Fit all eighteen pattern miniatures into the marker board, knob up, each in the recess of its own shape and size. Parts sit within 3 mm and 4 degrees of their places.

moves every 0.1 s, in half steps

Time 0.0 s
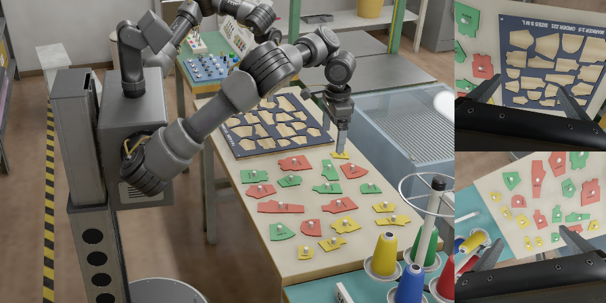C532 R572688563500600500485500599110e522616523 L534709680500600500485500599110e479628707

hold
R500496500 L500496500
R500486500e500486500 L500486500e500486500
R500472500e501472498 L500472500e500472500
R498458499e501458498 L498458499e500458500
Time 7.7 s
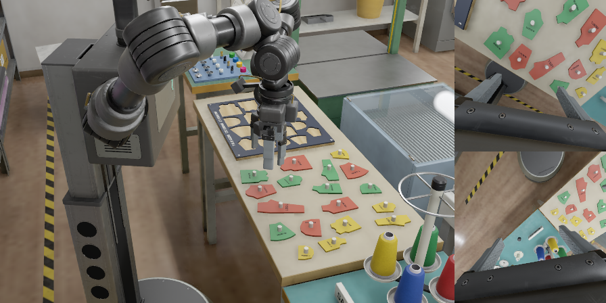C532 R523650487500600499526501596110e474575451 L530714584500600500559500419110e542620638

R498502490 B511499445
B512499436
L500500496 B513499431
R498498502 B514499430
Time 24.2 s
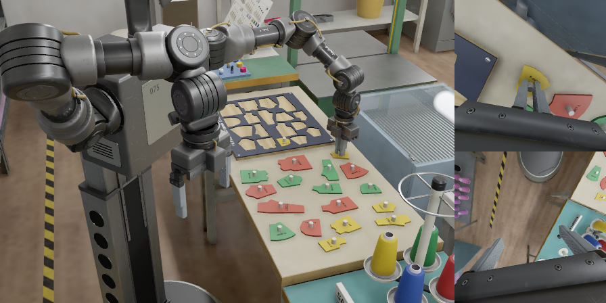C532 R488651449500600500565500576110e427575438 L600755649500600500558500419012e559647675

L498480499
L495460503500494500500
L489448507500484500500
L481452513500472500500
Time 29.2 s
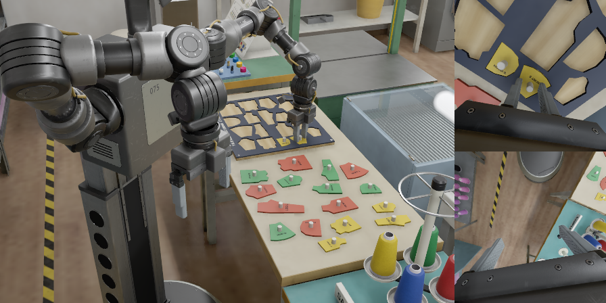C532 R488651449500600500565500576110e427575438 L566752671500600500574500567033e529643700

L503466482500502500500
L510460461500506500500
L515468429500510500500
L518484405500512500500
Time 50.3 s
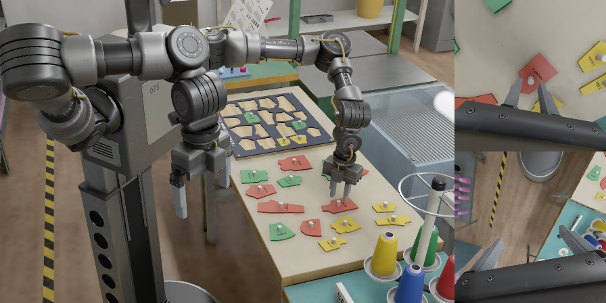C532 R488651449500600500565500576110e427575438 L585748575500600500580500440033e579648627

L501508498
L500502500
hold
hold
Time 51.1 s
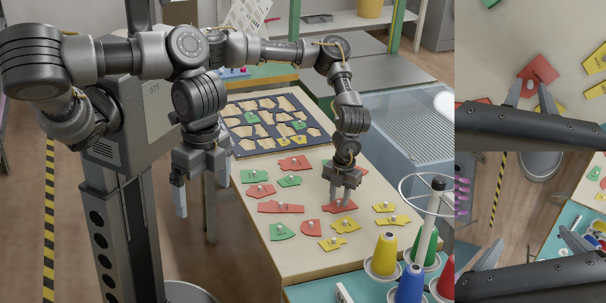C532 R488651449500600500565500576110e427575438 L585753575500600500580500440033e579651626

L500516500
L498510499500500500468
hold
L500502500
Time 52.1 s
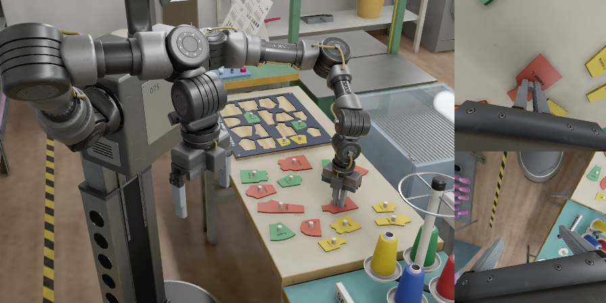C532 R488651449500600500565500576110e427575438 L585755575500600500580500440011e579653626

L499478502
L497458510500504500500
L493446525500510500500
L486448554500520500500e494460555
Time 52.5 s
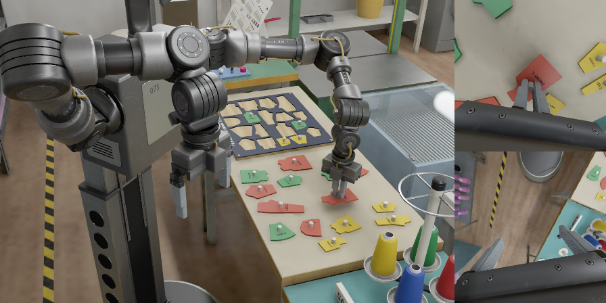C532 R488651449500600500565500576110e427575438 L585748577500600500578500437011e579648630

L477462583500532500500
L472480600500538500500
L473494605500540500500
L473498605502540501500
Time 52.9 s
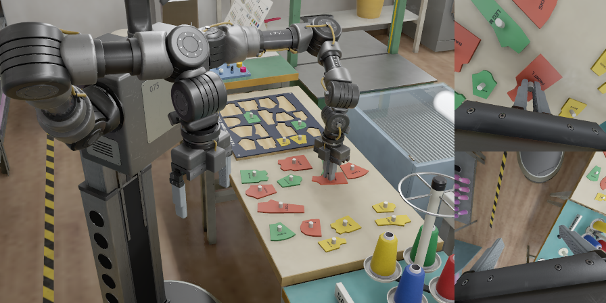C532 R488651449500600500565500576110e427575437 L579743598500600500558499419011e575643648

L472500602502540501500
L472500602500542500500
L472500602500542500500
L471500604500540500500
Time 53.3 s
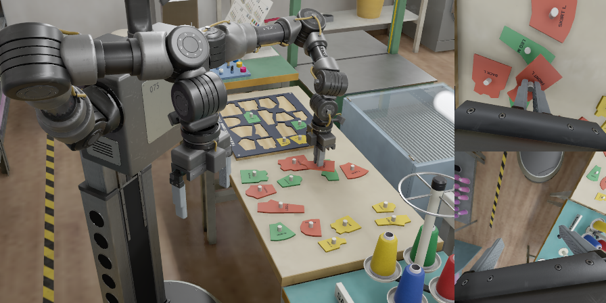C532 R488651449500600500565500576110e427575437 L574743618500600500533500406011e565643667

L472500602500540500500
L473500603500540500500
L474498601502540501500
L472498602502542501500
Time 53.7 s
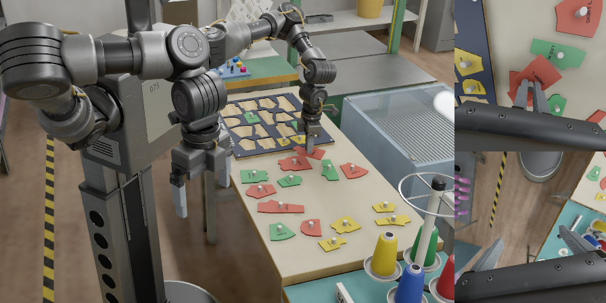C532 R488651449500600500565500576110e427575437 L569743638500600500506500400011e550643685

L472500602500542500500e407506572
L473500603500540500500e400510568
L473500605500540500500
L472500602500540500500
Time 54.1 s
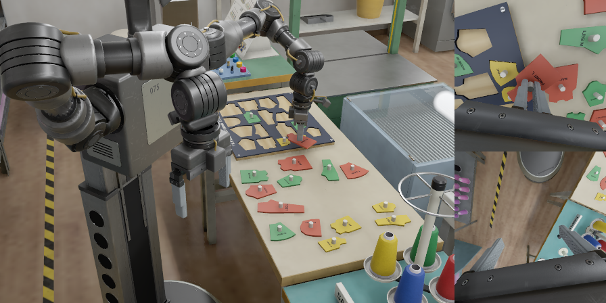C532 R488650449500600500565500576110e427575438 L563743659500600500478500402011e531644699

L471500604502542501500
L472498602500542500500
L474500601500540500500e421500528
L476504593500538500500e429500522
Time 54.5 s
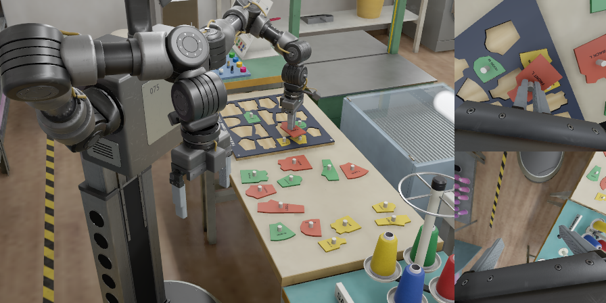C532 R488651449500600500565500576110e427575438 L558743679500600499452499412011e514644706

L478508581502534499500
L483514564502526499500
L488520548502518501500
L493520529500512500500
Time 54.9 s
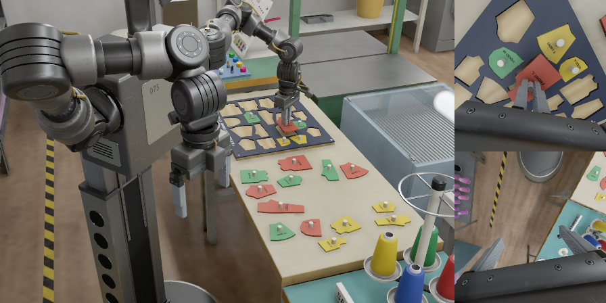C532 R488651449500600500565500576110e427575438 L555746691500600500439500421011e506643708

L496518513
L497512503
L500506500
hold
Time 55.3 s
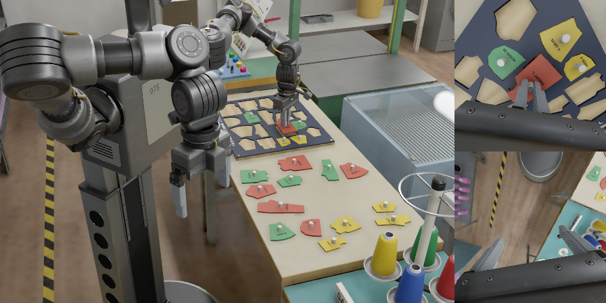C532 R488651449500600500565500576110e427575438 L554748692500600500437500422011e506644708

hold
hold
L501506498500502500500
L501512498
L501514498
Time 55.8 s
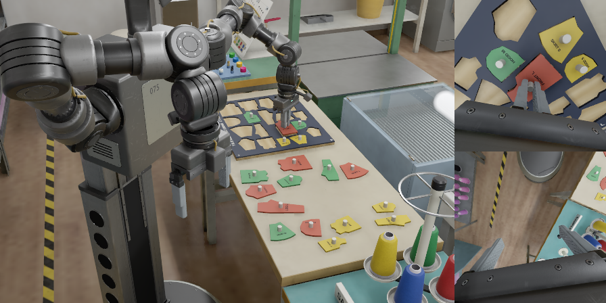C532 R488651449500600500565500576110e427575438 L554750692500600500437500423011e507644708

L500512500
L500512500
L498510499
L498506499
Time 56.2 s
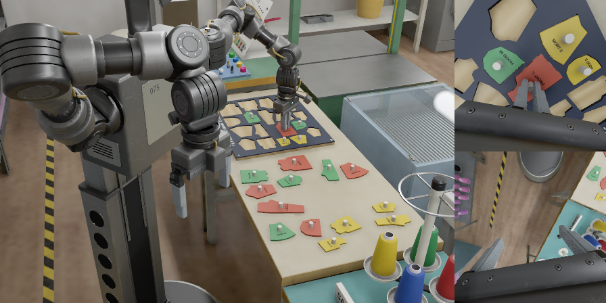C532 R488651449500600500565500576110e427575438 L554752692500600500437500423011e509644708

hold
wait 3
L500502500500500500521
hold
hold
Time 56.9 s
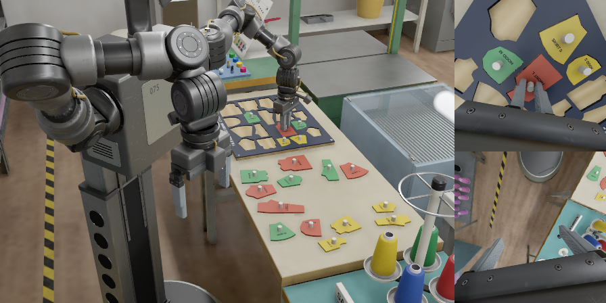C532 R488651449500600500565500576110e427575438 L554752692500600500437500423025e509644708

hold
hold
hold
L500496500
L500486500e489500503
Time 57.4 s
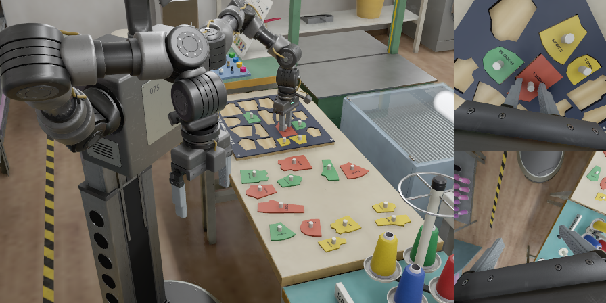C532 R488651449500600500565500576110e427575438 L554752692500600500437500423032e509644708

L505474491e489498503
L514462473e500500500
L529464446e527496493
L544476421e564498482
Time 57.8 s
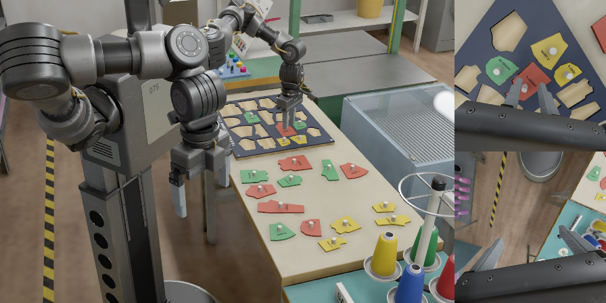C532 R488650449500600500565500576110e427575438 L558745685500600500437500423032e509644707

L555490406e583502473
L560496399
L558498396
L556500398
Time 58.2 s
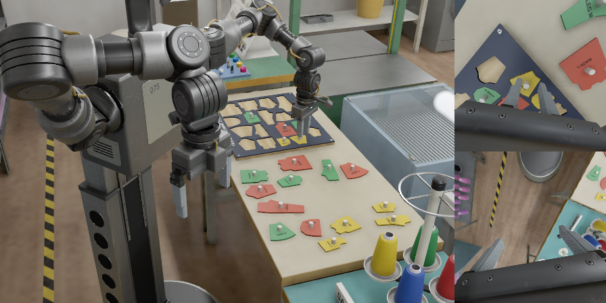C532 R488651449500600500565500576110e427575437 L568744668500600500437500423032e528644701

L556500398
L556500398
L558500398
L558500398
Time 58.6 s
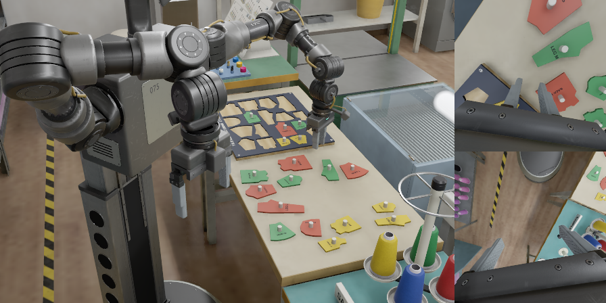C532 R488651449500600500565500576110e427575438 L581745645500600500437500423032e547643688

L558498398
L558498398
L558500398e571496409
L558500398e567494403
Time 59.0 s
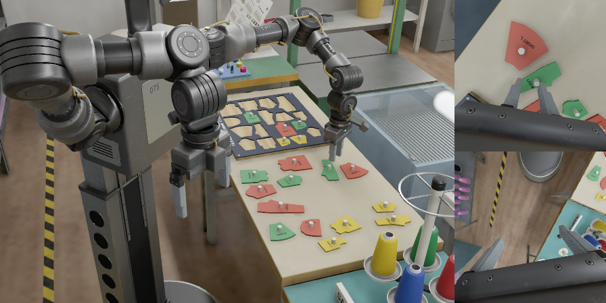C532 R488651449500600500565500576110e427575438 L592745624500600500437500423032e563643670

L558498398
L558498398
L558498398
L558500398
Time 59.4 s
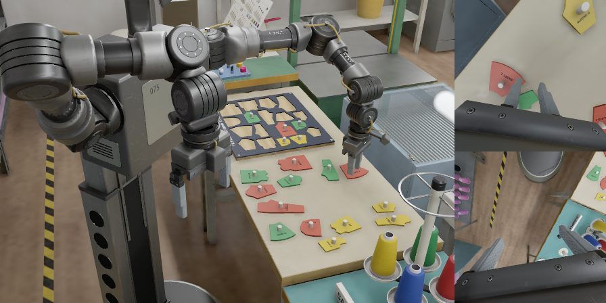C532 R488651449500600500565500576110e426575438 L604744604500600500437500423032e574643650

L556500398
L556500398
L554500403
L552504409
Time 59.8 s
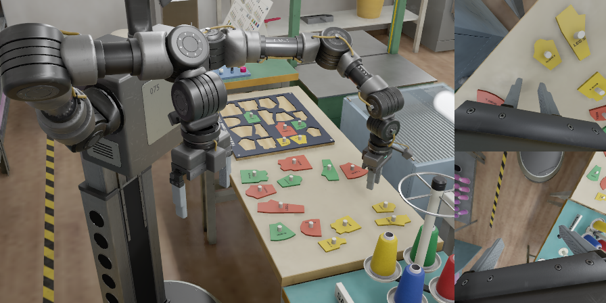C532 R488651449500600500565500576110e427575438 L615745584500600500437500423032e580645627

L544508423
L535514439
L523518459
L513520479
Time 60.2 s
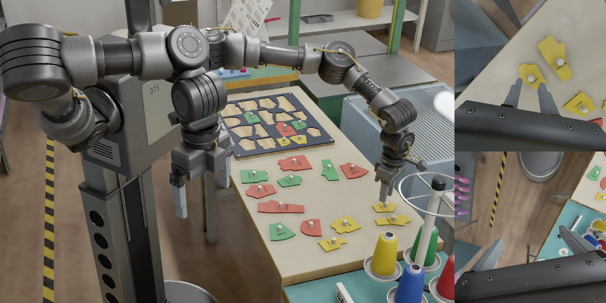C532 R488651449500600500565500576110e426575438 L621747573500600500437500423032e580649609

L507514492
L502506499
hold
hold
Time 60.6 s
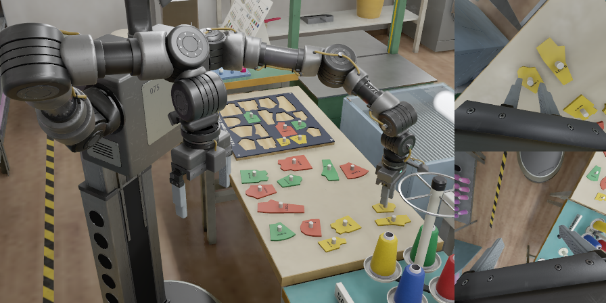C532 R488651449500600500565500576110e427575438 L622749572500600500437500423032e579651607

hold
L500510500
L500522500
L499528502
L500522500
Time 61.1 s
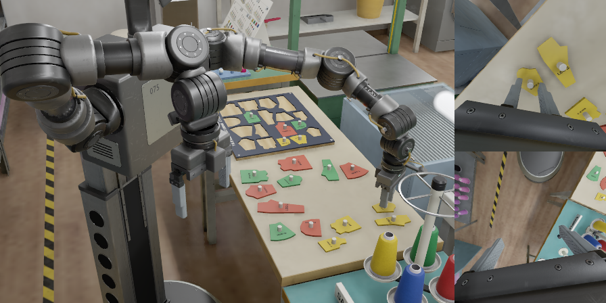C532 R488651449500600500565500576110e427575438 L622752573500600500437500423032e579653606

L500516500
L498510499500500500468
L500504500
L500502500
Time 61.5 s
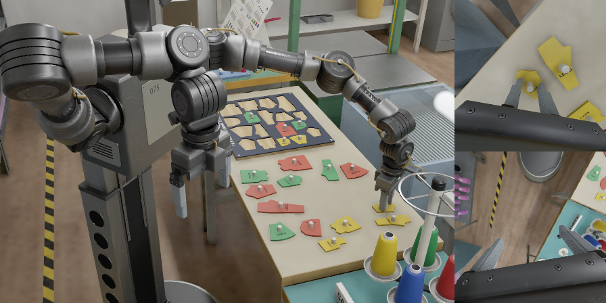C532 R488651449500600500565500576110e427575438 L622755573500600500437500423031e579655605

hold
hold
hold
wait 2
L500492500
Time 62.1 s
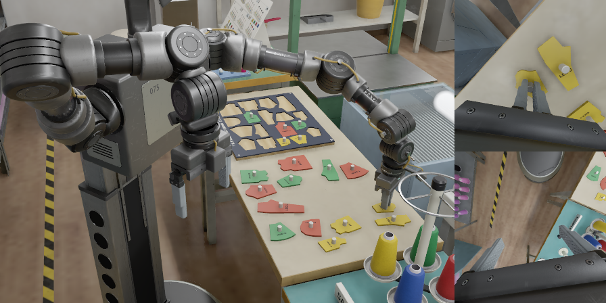C532 R488651449500600500565500576110e427575438 L622755573500600500437500423011e579655605

L499480502
L497458510500496500500
L491446522500490500500
L482448553500480500500e505454581
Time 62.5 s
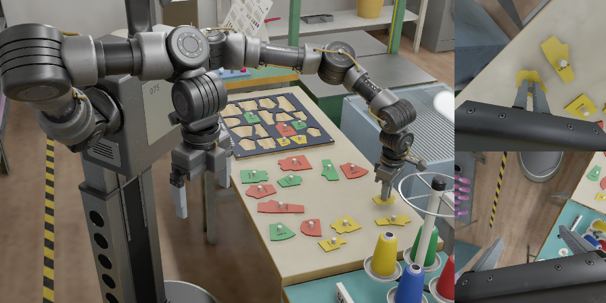C532 R488651449500600500565500576110e427575438 L621747575500600500440500420011e580650610

L472462581500470500500
L464478598499462502500
L463492602499460502500
L463498602500460500500
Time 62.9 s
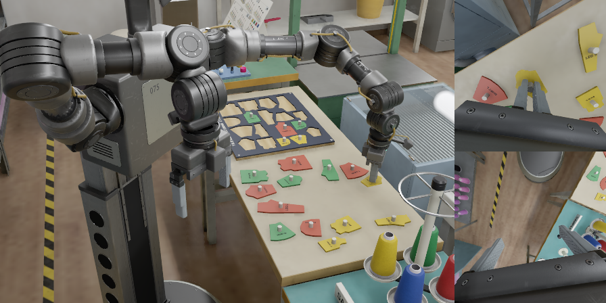C532 R488651449500600500565500576110e427575438 L614743594500600500462500407011e579645632

L464500600500460500500
L464500600500460500500
L464500600500460500500
L466500600500460500500
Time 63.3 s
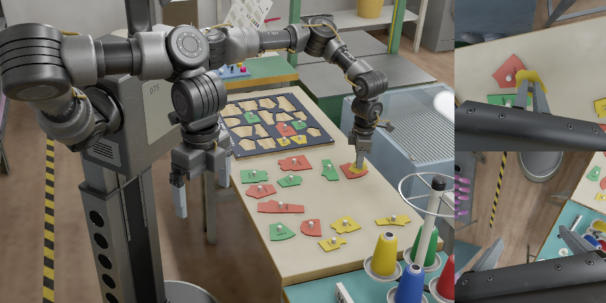C532 R488651449500600500565500576110e427575438 L608743612501600500486500401011e573645653

L465500602499460502500
L464500600499460502500
L464500598500460500500
L464500600500460500500
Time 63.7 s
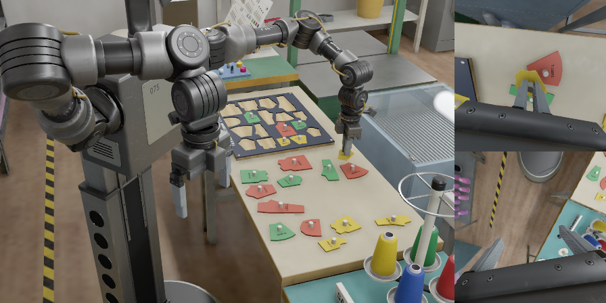C532 R488651449500600500565500576110e427575438 L600743634500600500517500401011e563645670

L464500600500460500500
L464500600500462500500
L466500600502462501500
L466498600502462501500
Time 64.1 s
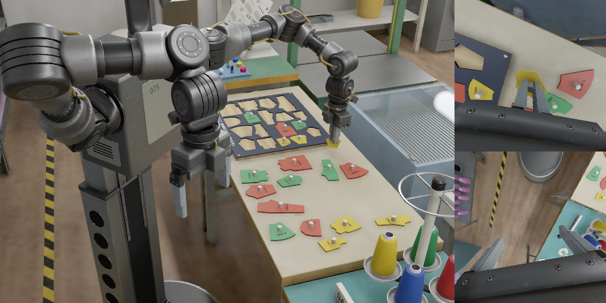C532 R488651449500600500565500576110e427575438 L593743654500600500543500410011e551644684

L464498600500460500500
L464500600500460500500
L464500598500460500500
L469502589500464500500
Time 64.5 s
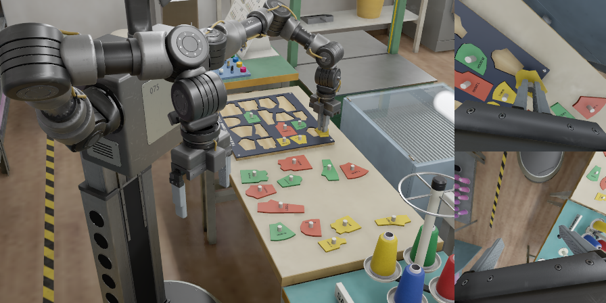C532 R488651449500600500565500576110e427575438 L586743674500600500566500425011e539643694

L472508579500468500500
L477516562500476500500e470504518
L484520547502482501500
L492520527500490500500
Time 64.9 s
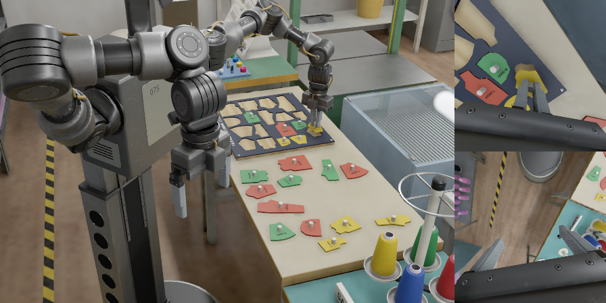C532 R488651449500600500565500576110e426576438 L582746685500600500576500435011e533643698

L496516513500494500500
L497512503
L498506499
hold
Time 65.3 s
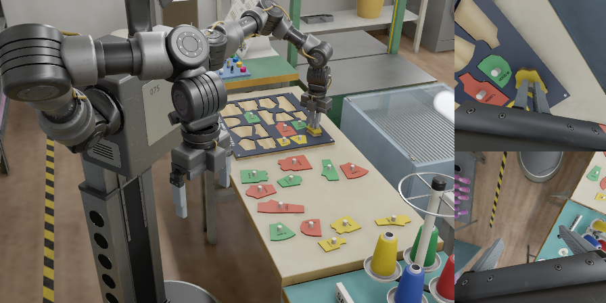C532 R488651449500600500565500576110e426576438 L581748687500600500578500437011e533643698

hold
L500500500
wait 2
L500506500
L500514500
L500516500
